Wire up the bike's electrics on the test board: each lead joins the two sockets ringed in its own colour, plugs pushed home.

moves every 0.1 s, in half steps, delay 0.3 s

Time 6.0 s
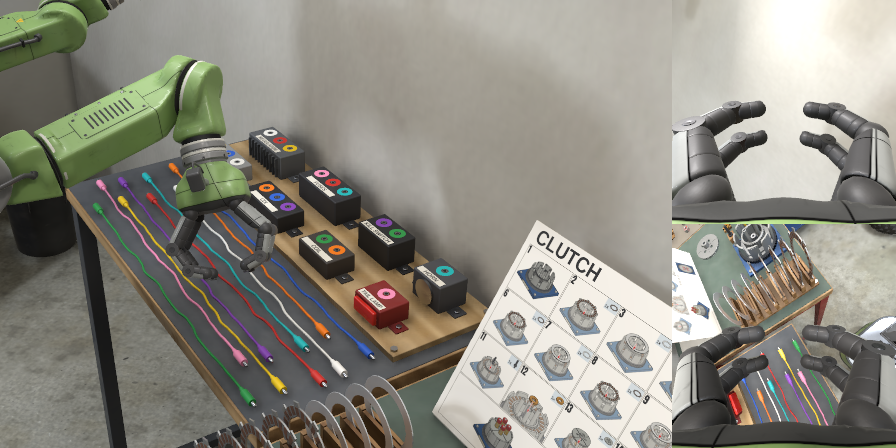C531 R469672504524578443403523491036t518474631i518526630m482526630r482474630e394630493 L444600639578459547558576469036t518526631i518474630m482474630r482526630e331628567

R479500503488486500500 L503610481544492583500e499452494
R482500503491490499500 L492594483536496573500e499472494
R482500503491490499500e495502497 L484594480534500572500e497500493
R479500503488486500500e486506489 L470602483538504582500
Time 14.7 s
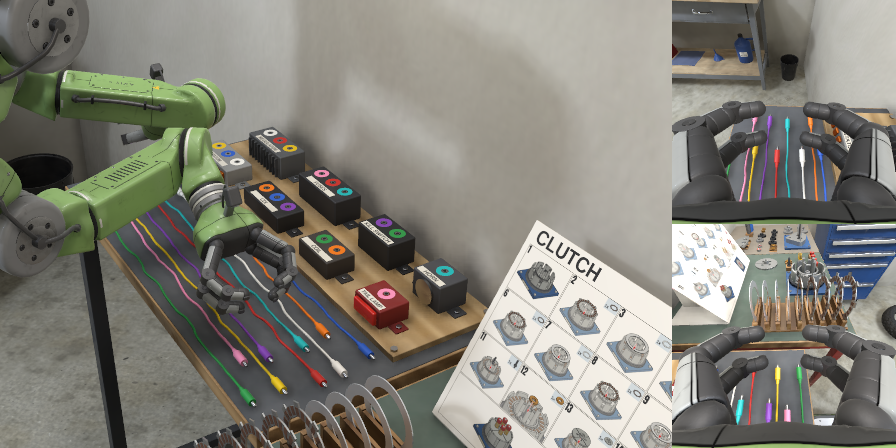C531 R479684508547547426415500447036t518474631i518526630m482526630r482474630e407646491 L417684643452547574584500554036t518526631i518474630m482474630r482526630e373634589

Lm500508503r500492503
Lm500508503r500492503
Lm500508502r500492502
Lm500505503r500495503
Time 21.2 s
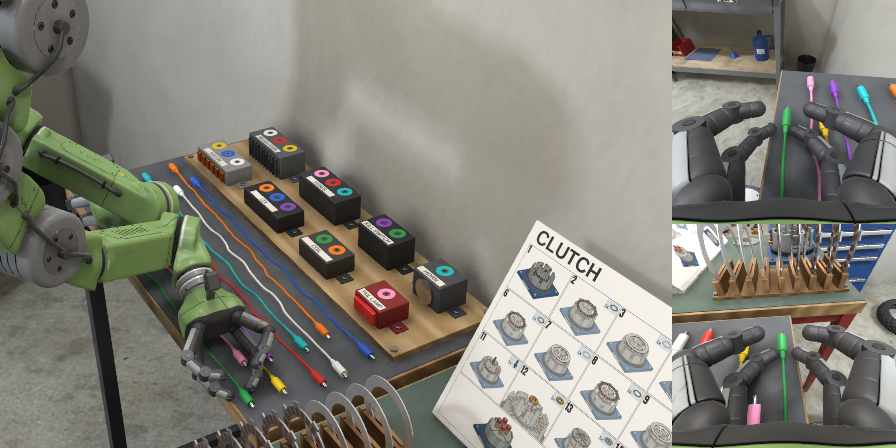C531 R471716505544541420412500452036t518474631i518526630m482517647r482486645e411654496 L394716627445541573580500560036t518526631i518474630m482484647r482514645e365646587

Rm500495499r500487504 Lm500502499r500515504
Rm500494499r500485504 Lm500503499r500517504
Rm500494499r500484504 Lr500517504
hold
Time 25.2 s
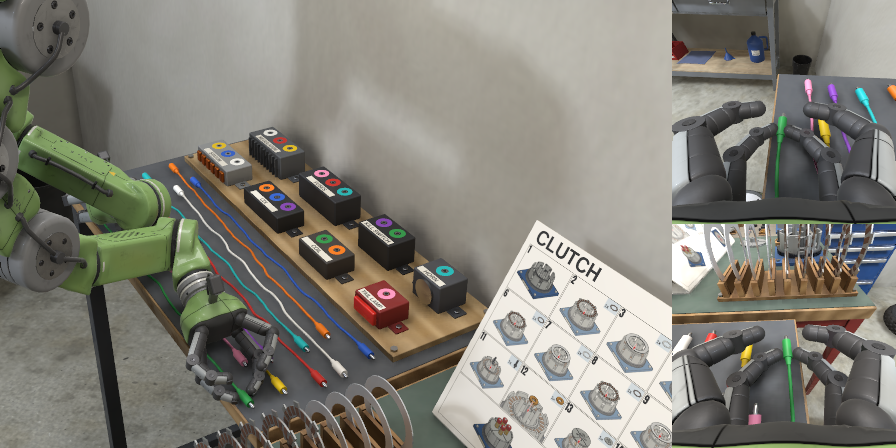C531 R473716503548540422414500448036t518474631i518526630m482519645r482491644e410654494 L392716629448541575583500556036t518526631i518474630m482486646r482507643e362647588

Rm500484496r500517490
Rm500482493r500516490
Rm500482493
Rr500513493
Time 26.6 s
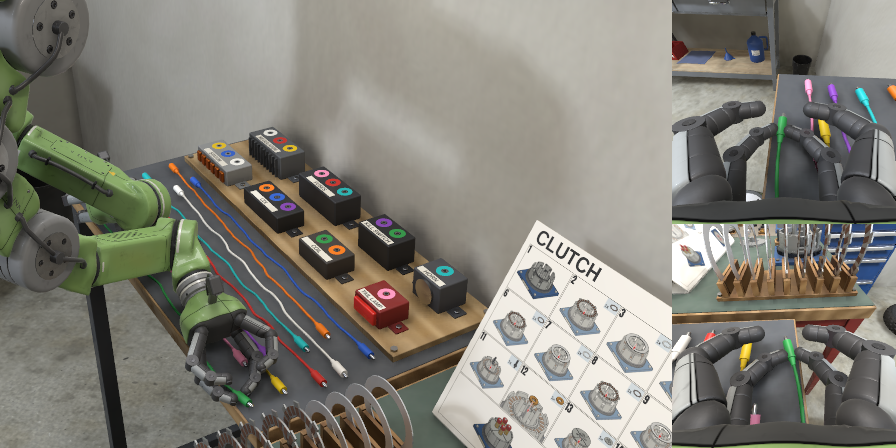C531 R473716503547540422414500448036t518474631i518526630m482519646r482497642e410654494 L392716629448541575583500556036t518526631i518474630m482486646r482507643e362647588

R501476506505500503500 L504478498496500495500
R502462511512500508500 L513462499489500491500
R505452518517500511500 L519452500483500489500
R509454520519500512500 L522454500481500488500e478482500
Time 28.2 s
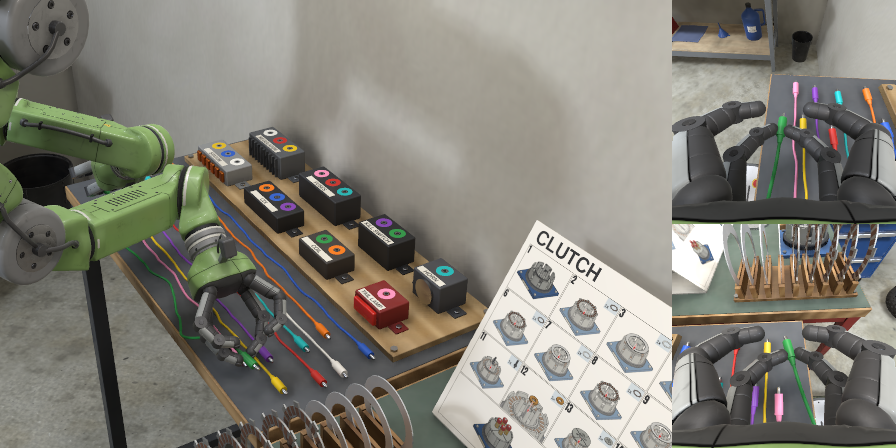C531 R475704509543557430415500448036t518474631i518526630m482519646r482497642e407649491 L398704628454557568583500556036t518526631i518474630m482486646r482507643e355641588

R532462554529518507500 L565478475484484476500
R541458569538524507500 L584474468480480468500
R546458577542528508500 L594474465476476463500
R548458580544528509500 L598474461474474462500
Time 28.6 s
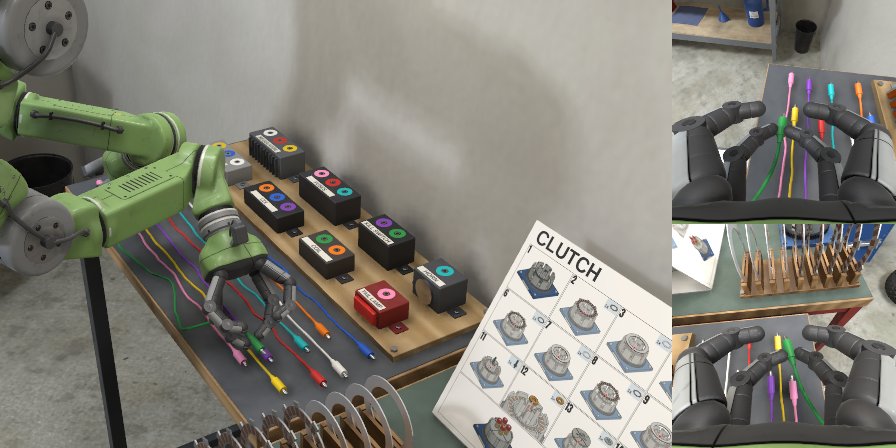C531 R478700515536566434411503454036t518474631i518526630m482519646r482497642e409648495 L406702625455565561579496562036t518526631i518474630m482486646r482507643e359640588

R549462583546528510500 L598476461474474462500
R548466585546528510500 L600480459474474460500
R546472584546528510500 L598482458474474460500
R548476585547528508500 L598484458474474460500
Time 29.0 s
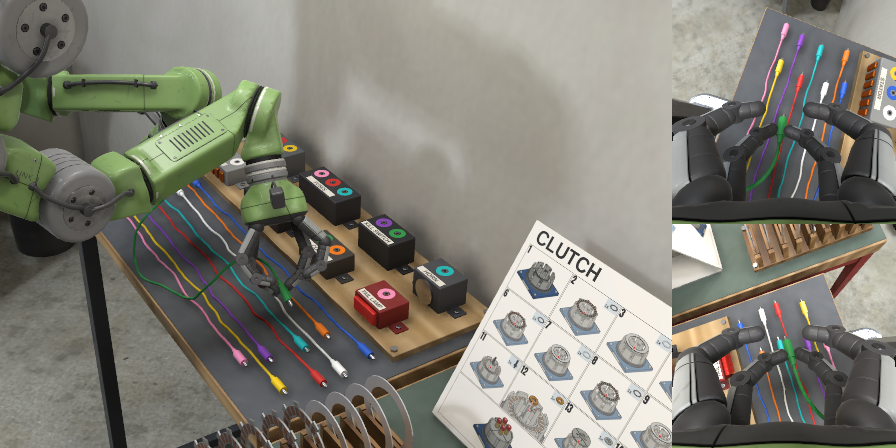C531 R488692533519586452403508475036t518474631i518526630m482519646r482497642e419644508 L427697617466585541564489576036t518526631i518474630m482486646r482507643e370637588

R551482584545528507500 L598486458474474460500
R558492580547528508500 L601490457475474458500
R564500574547526508500 L601492457476474459500
R571508571547528508500 L600496459475474461500
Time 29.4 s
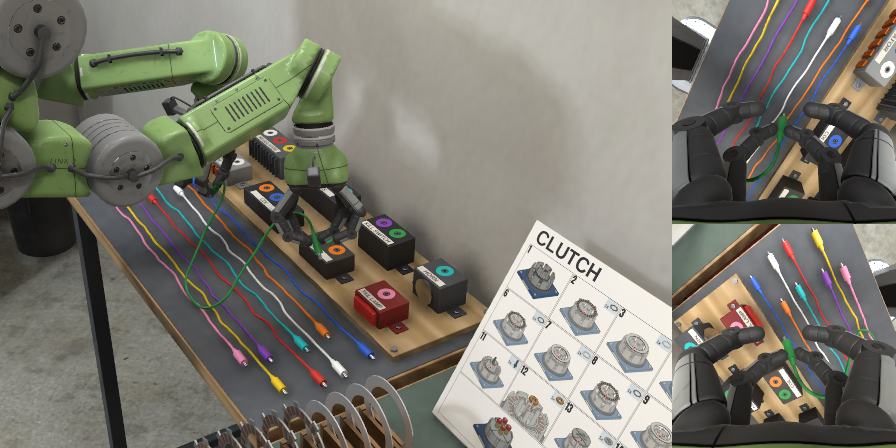C531 R499687553505598482400505499036t518474631i518526630m482519646r482497642e433637518 L450694607487598518544489589036t518526631i518474630m482486646r482507643e380634589

R575516569547528508500 L600502462474476460500
R574522563545526507500 L596510468475476461500
R568526557541524507500 L585520474479478466500
R552532545531520503500 L564532481484484473500
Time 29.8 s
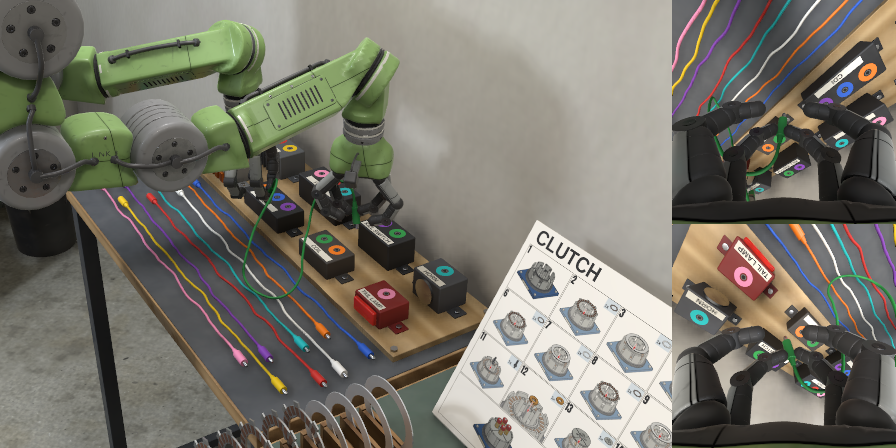C531 R514687571496599515402493521036t518474631i518526630m482519646r482497642e447634523 L473693598515599500523497597036t518526631i518474630m482486646r482507643e387635590

R533538530521514501500 L541538488490490482500
R514534516512508500500 L518532495496494488500
R501526506 L502526497
R494516501 L496516500
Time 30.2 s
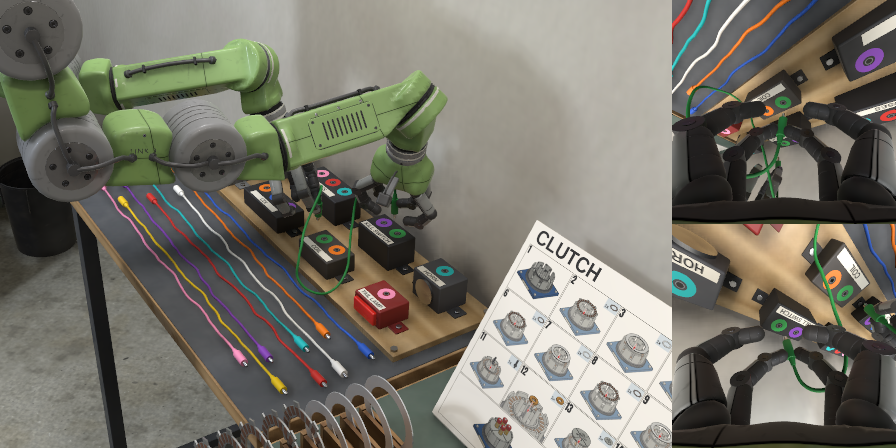C531 R528693583495591541408480533036t518474631i518526630m482519646r482497642e459635525 L491697592536593490509507599036t518526631i518474630m482486646r482507643e391640591

R496506500501500498500
L497500501
hold
hold
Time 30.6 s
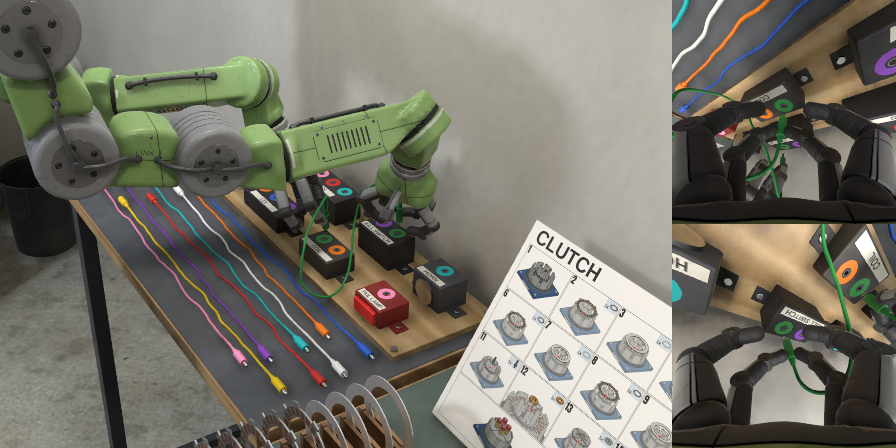C531 R529698584496590544408479534036t518474631i518526630m482519646r482497642e461637525 L493702592540591490507508599036t518526631i518474630m482486646r482507643e391642590

hold
R496498500
R494498498
hold
hold
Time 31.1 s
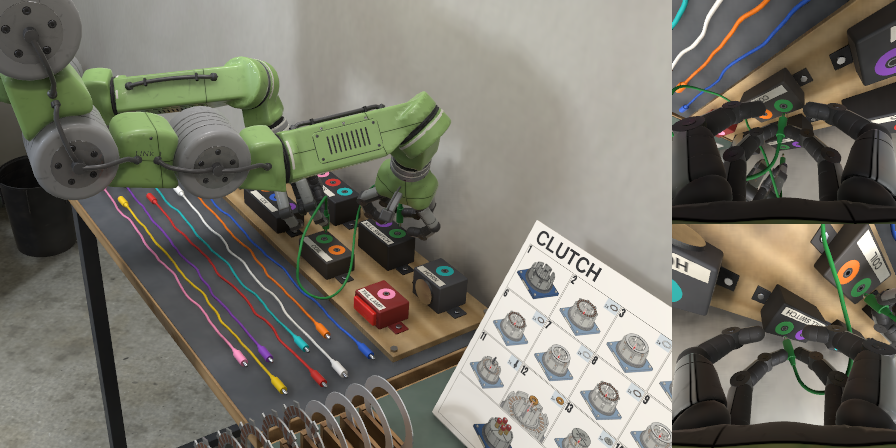C531 R529698584496589545408479534036t518474631i518526630m482519646r482497642e461637525 L493702592540591490507508599036t518526631i518474630m482486646r482507643e391643590

R497498501
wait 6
R497504501 L497502501496500502500
R497510501502500501500 L497506498492502502500
R497510501 L497508498493502503500
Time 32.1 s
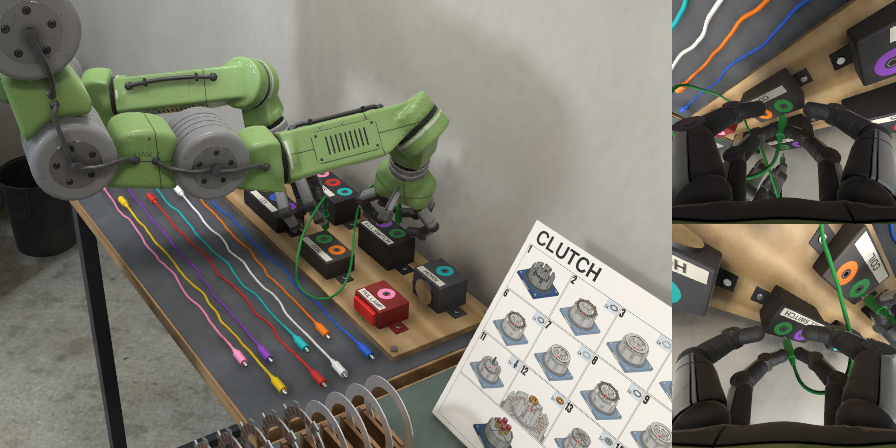C531 R529698584496589545408479534036t518474631i518526630m482519646r482497642e460637524 L493702592540591490507508599036t518526631i518474630m482486646r482507643e391643590

R498508499 L497510501
R497508498 L497508501
R497508498 L497508501
R497508501 L498508499
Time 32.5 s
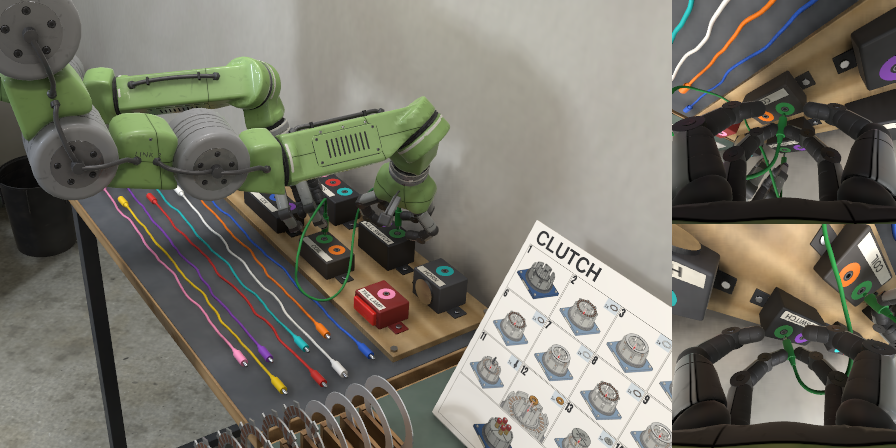C531 R529700584496589545408478534036t518474631i518526630m482519646r482497642e461638524 L493703592538591486508512599036t518526631i518474630m482486646r482507643e392642591

R497508501 L498508499
R496508500 L496510500
R498510499 L497510501
L497510501
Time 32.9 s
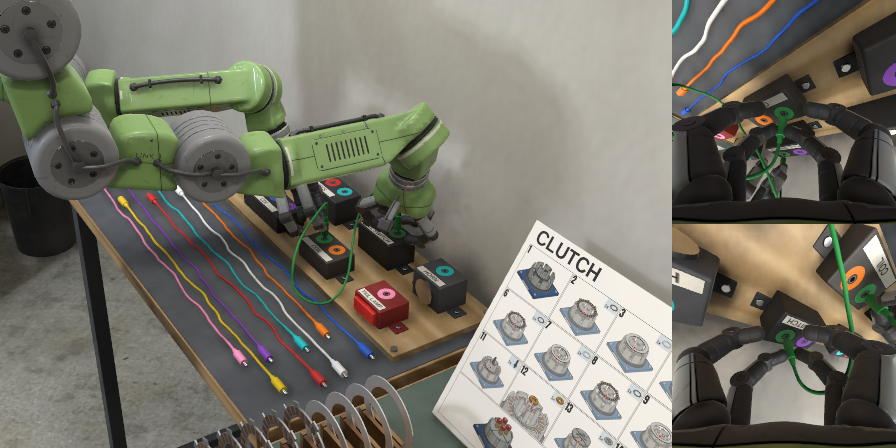C531 R529701584496589545408478534036t518474631i518526630m482519646r482497642e461638524 L493705592538591486508512599036t518526631i518474630m482486646r482507643e393643591

hold
hold
R496510500 L497510501
R496512500 L494514501
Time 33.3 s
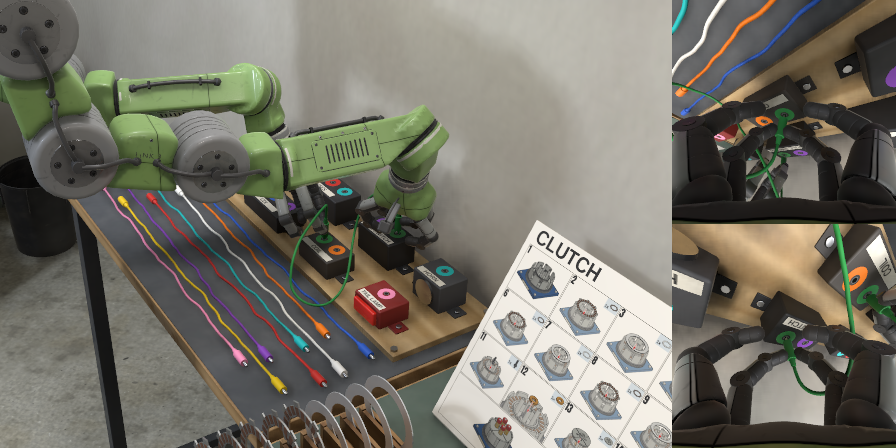C531 R529702584496589546408479534036t518474631i518526630m482519646r482498641e461639524 L493706591539591486508512599036t518526631i518474630m482485646r482506642e393643591

R494514498 L494516501
R494516498 L494518501
hold
hold
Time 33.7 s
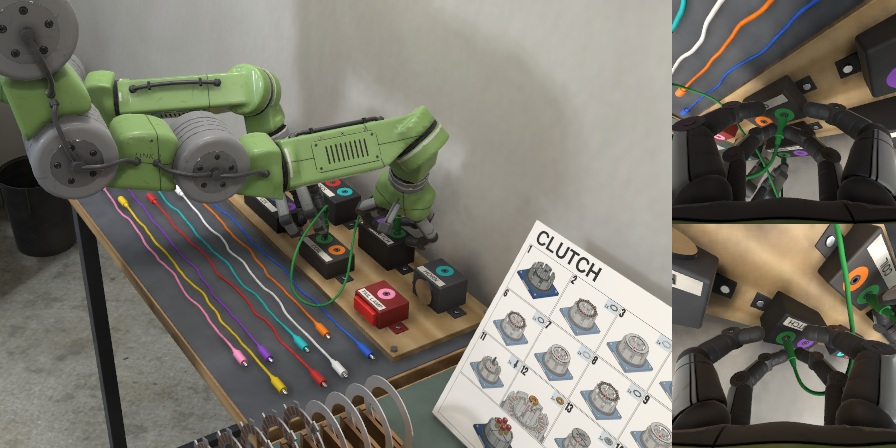C531 R529702584496589546408479534036t518474631i518526630m482519646r482498641e461639524 L493706591539591486508512599036t518526631i518474630m482485646r482506642e392643591

hold
hold
Lm500495500r500512502
Lm500492500r500511501
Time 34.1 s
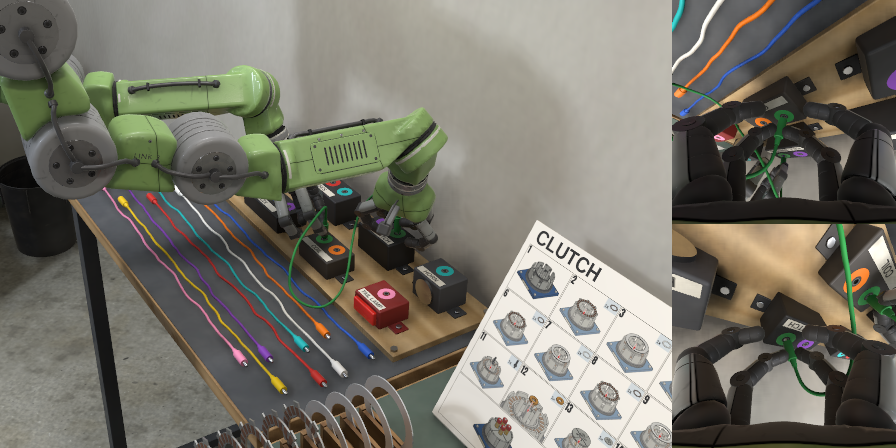C531 R528703584497589546408479534036t518474631i518526630m482520646r482498641e461639524 L493707591539591486508512599036t518526631i518474630m482485646r482506641e392644591

Lm500490500
Lm500494500r500514502
Lm500501500r500507503
Lr500503503
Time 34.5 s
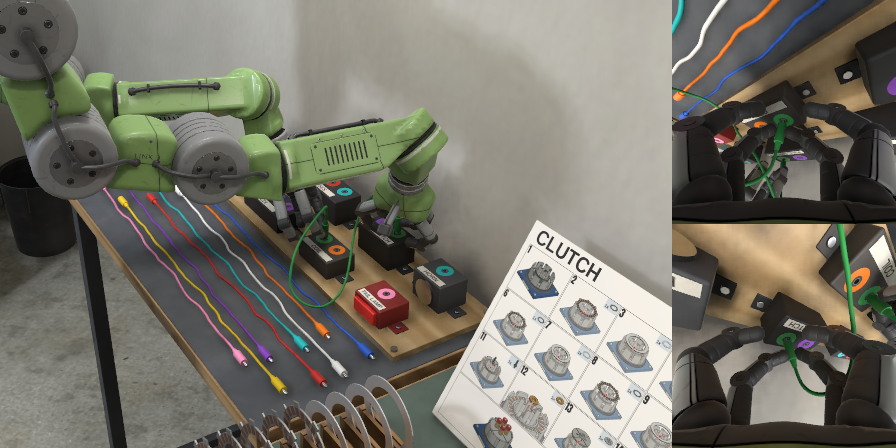C531 R529703584497589546408479534036t518474631i518526630m482520646r482498641e461639524 L492709592538591486508512599036t518526631i518474630m482482646r482511642e392644591

Lm500504500
R494512498 Lr500498501
hold
Lr500499501
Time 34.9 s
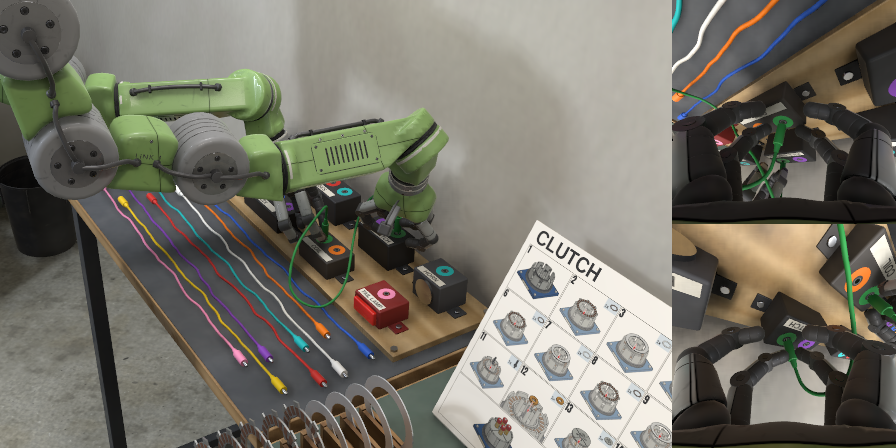C531 R529703584496589546408479534036t518474631i518526630m482520646r482498641e461639524 L493709592538591486508512599036t518526631i518474630m482478646r482522645e392644591

hold
hold
Rm500500501r500485504
Rm500500502r500484506
Rr500482506
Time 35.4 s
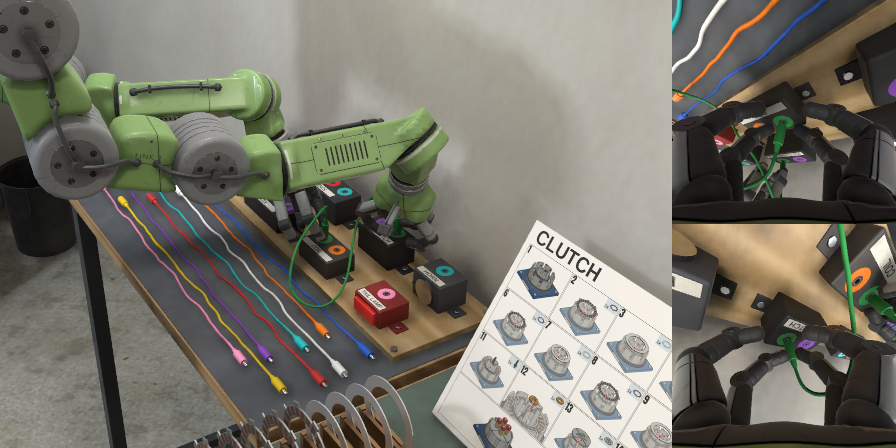C531 R529703584496589546408479534036t518474631i518526630m482520646r482498641e461639524 L493709592538591486508512599036t518526631i518474630m482481646r482520647e393644591

Rm500500501r500484503
Rr500492501
Rm500499499r500491500
hold
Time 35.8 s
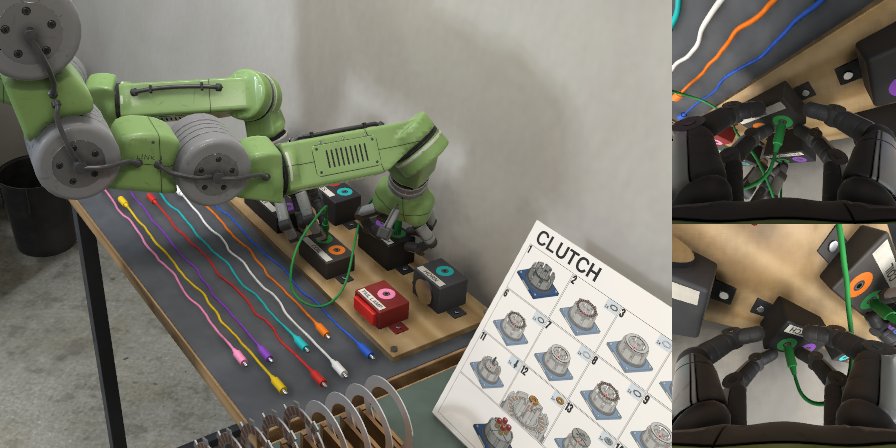C531 R528705584496589545408478534036t518474631i518526630m482520648r482484646e461640524 L493709592538592486508512599036t518526631i518474630m482481646r482519647e392644591

hold
Rr500498501
Rr500502502
Rr500505502
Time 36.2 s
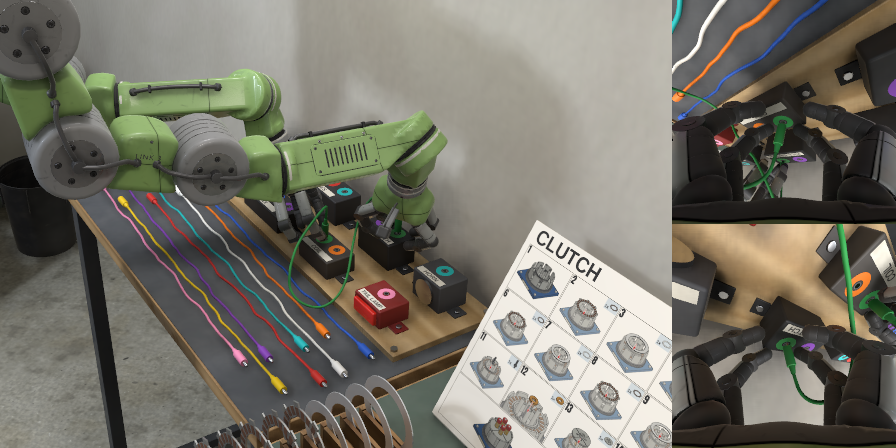C531 R528704584496589545408479534036t518474631i518526630m482519647r482477645e460640524 L493709592538591486508512599036t518526631i518474630m482481646r482519647e392644591

Rr500508502
Rr500508501
R495492504496500491500m500499499r500506500 L498494499501500498500
R493480507491500480500r500501498 L499486497507500497500
R492470509490500475500r500496498 L499478494511500498500
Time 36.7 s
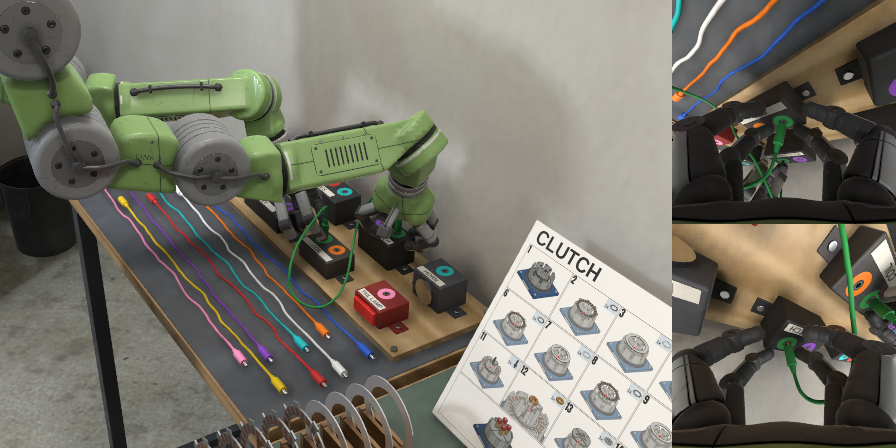C531 R528704584496589545408479534036t518474631i518526630m482520647r482481647e460640524 L493709592538592486508512599036t518526631i518474630m482481646r482519647e392644591

R490470508490500475500r500494499 L500476493512500496500
R494480506493502481500m500501500 L500478493511498498500
Rr500497501 L500482496509498496500
Rm500501501 L501488498506500499500
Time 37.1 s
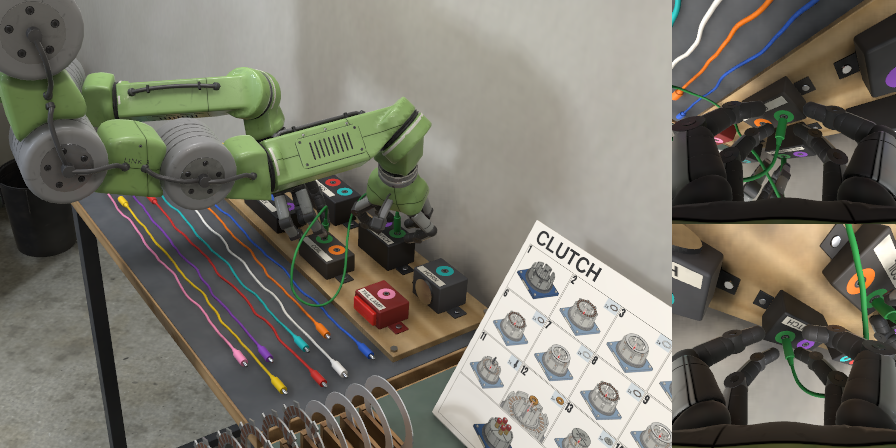C531 R528701585507591541407491535036t518474631i518526630m482519646r482486646e454641524 L493706591539592490508507599036t518526631i518474630m482481646r482519647e392644590

hold
hold
hold
hold
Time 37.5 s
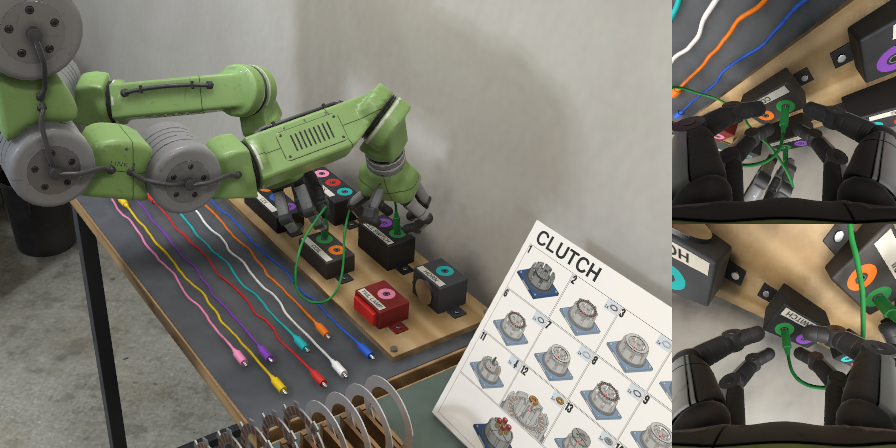C531 R527699586515591538407500536036t518474631i518526630m482520646r482480646e451643524 L493702590541591496507500600036t518526631i518474630m482481646r482519647e391643589

hold
Lm500509501r500490500
Lm500516495r500483494
Lm500517494r500482493
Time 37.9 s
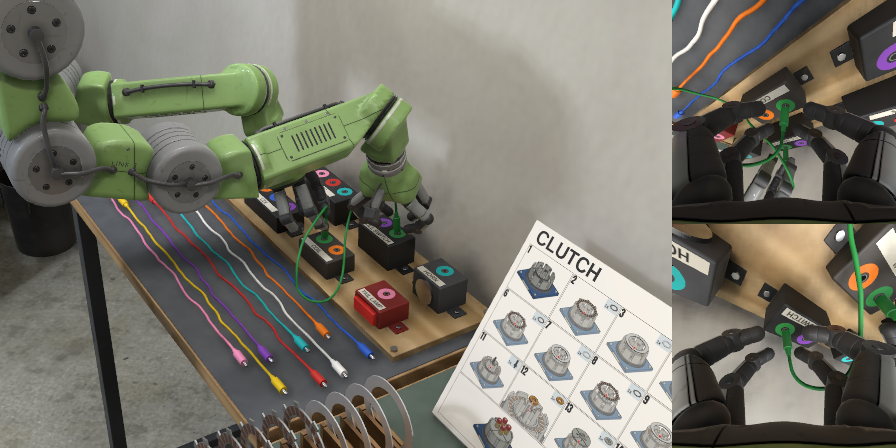C531 R528699586514591538407500536036t518474631i518526630m482520647r482480646e451643524 L494702590540591496508501600036t518526631i518474630m482481646r482519647e391643589

Lm500515493r500485493
Lm500517491r500483491
hold
hold
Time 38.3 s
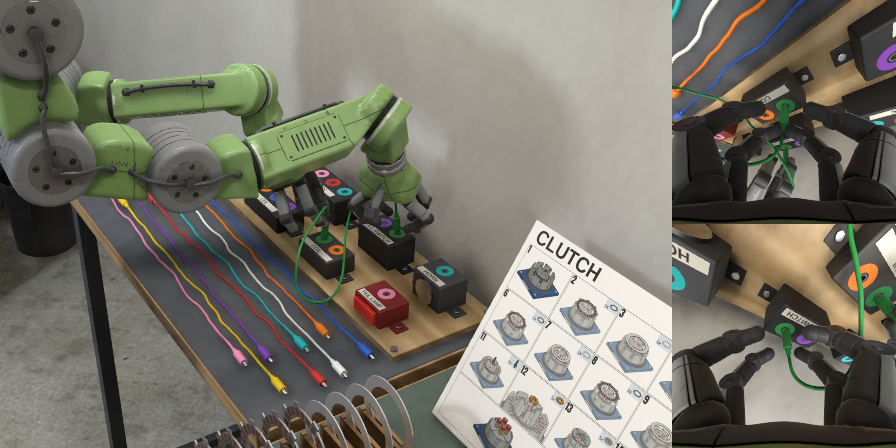C531 R528699586514591538407500536036t518474631i518526630m482520647r482480646e451643524 L494703590540591496508501600036t518526631i518474630m482491644r482509644e391643589

hold
hold
hold
hold
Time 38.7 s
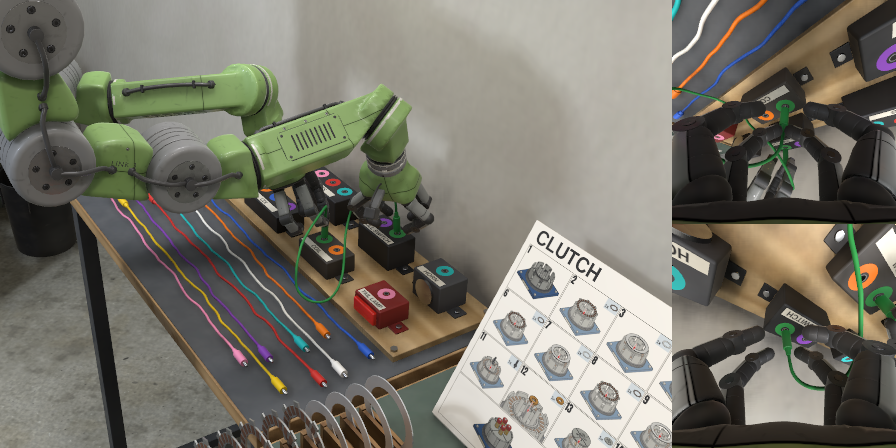C531 R528699586514591538407500536036t518474631i518526630m482520647r482480646e451643524 L494703590540591496508500600036t518526631i518474630m482491644r482508644e391643589

hold
hold
L498496499
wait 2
Rm500487498r500512499
Rm500482494r500517495
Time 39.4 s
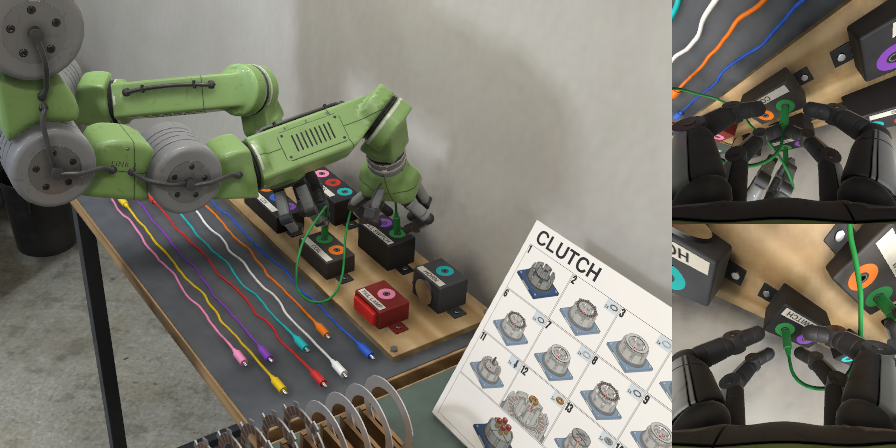C531 R528699586514591538407500536036t518474631i518526630m482520647r482480646e451643524 L494702590540591496508500600036t518526631i518474630m482491644r482508644e391643589

Rm500482493r500517494
Rm500482491r500514494
Rm500483490r500516491
Rm500486492r500512494
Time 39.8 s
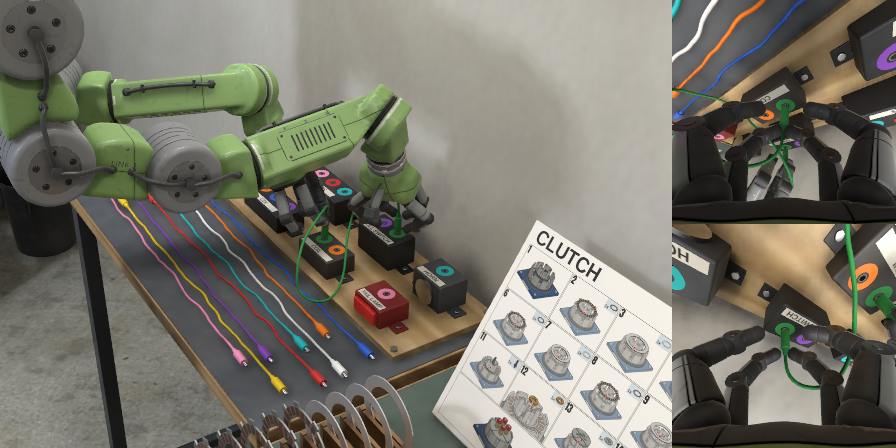C531 R528699586514591538407500536036t518474631i518526630m482509644r482491644e451643524 L494702590540591496508500600036t518526631i518474630m482491644r482508644e391643589

Rm500491496r500510496
Rm500493496r500509496
Rm500493497r500509496
hold
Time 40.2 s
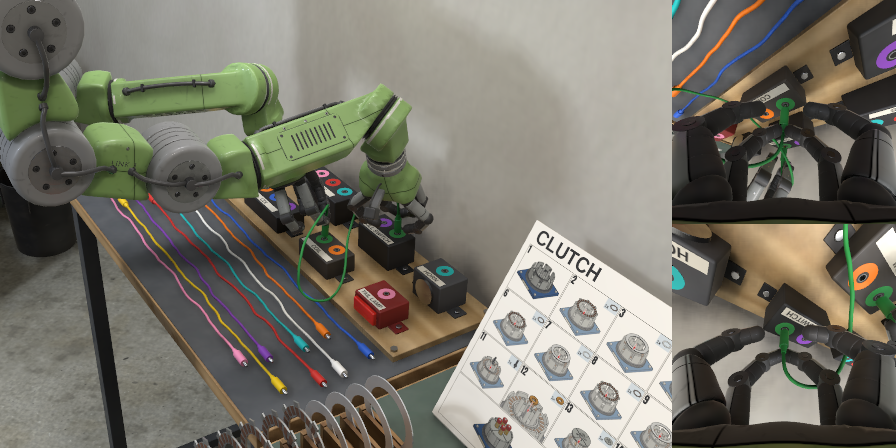C531 R528699586514591538407500536036t518474631i518526630m482504642r482494643e451643524 L494702590541591496508500600036t518526631i518474630m482491644r482508644e391643589

Rr500509496
hold
Rm500509504r500490503
Rm500511504
Rr500491503
Rm500508502
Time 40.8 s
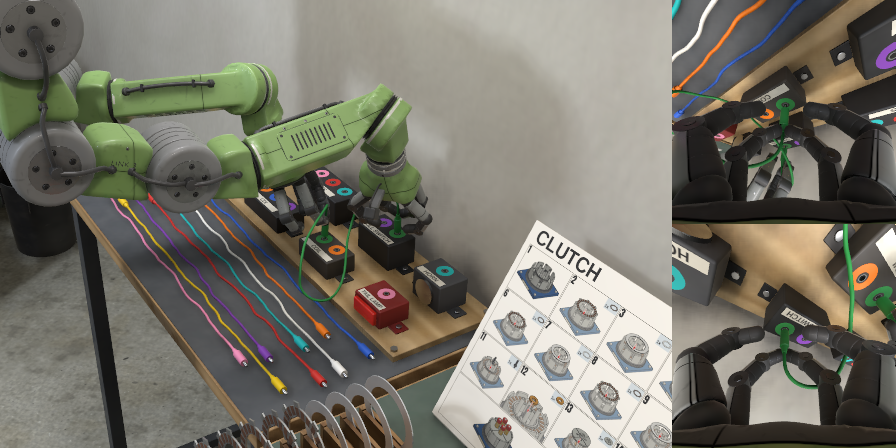C531 R528699586514591538407500536036t518474631i518526630m482505643r482494643e451642524 L494702590541591497508500600036t518526631i518474630m482491644r482508644e391643589

Rm500503501
Rm500501500
hold
hold
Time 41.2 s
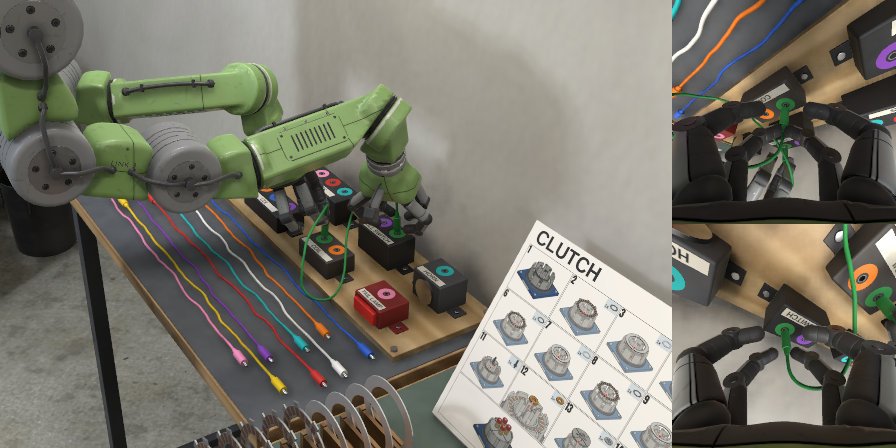C531 R528699586514591538407500536036t518474631i518526630m482516647r482485646e451643524 L494702590541591497508500600036t518526631i518474630m482491644r482508644e391643589

hold
hold
R494496498500498500500
R490494496
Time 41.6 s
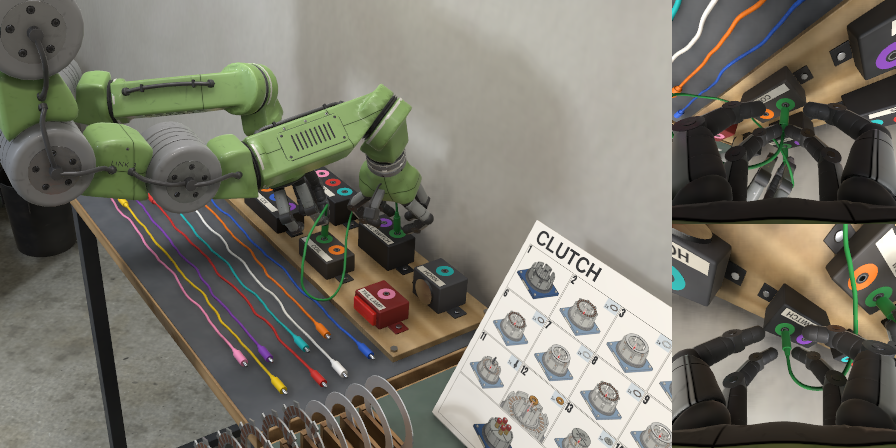C531 R528699586514591538407500536036t518474631i518526630m482516647r482484646e451643524 L494702590541591497508500600036t518526631i518474630m482491644r482508644e391643589

R492494497
hold
hold
hold
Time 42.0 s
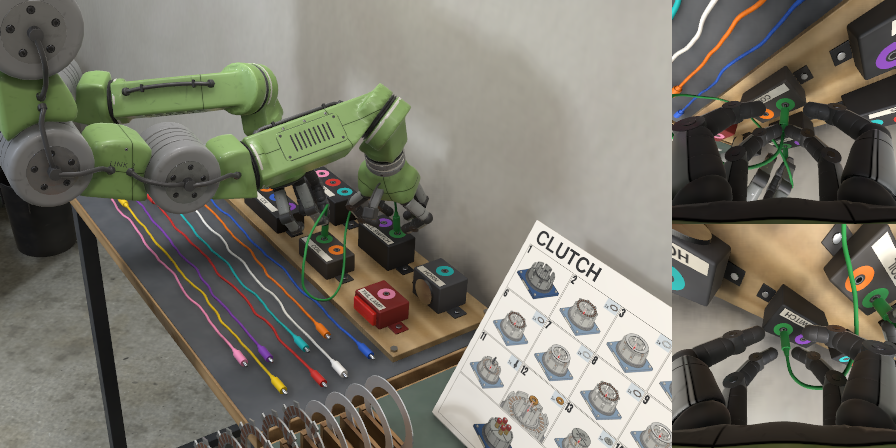C531 R527699585514591538406500535036t518474631i518526630m482516647r482484646e450643524 L494702590541591497508500600036t518526631i518474630m482491644r482508644e391643589

Rm500484495r500515495
Rm500482493r500518493
Rm500484493r500516493
Rm500483491r500517491
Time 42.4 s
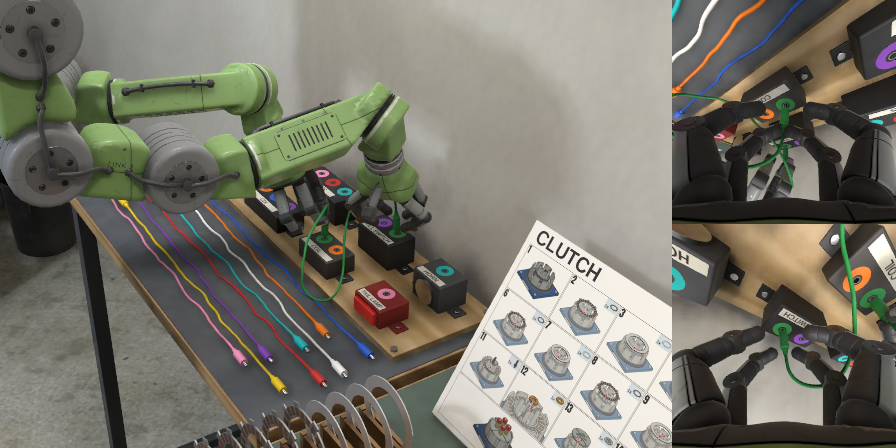C531 R526698585514591538406500535036t518474631i518526630m482516647r482484646e450643524 L494702590541591497508500600036t518526631i518474630m482491644r482508644e391643589

hold
Rr500517491
hold
hold
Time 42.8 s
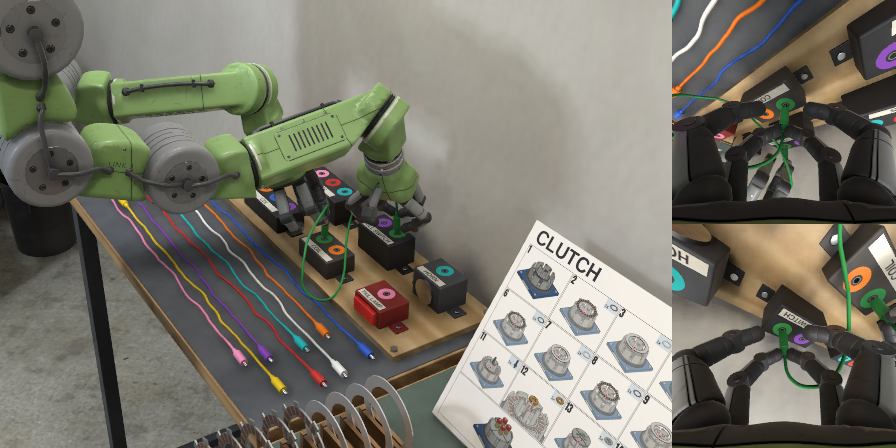C531 R527698585514591538406500535036t518474631i518526630m482509644r482491644e450643524 L494702590541591497508500600036t518526631i518474630m482491644r482508644e391643589

hold
R499508497 L496510502
R500518496 L495520504
R499522494 L493524503500500500500
